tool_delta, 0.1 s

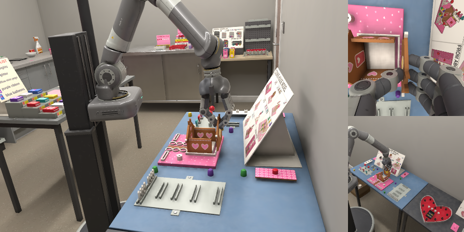R 136 409 1020, 9 100 -4, 96 -10 -27, 2, tips 0 -15 175, 30 11 177, 0 10 178, -30 10 178. Base. Camera 546, -3 34 94, 100 9 0

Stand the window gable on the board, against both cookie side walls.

R503500501500501500498t500513494i500494497m500494497r500493497
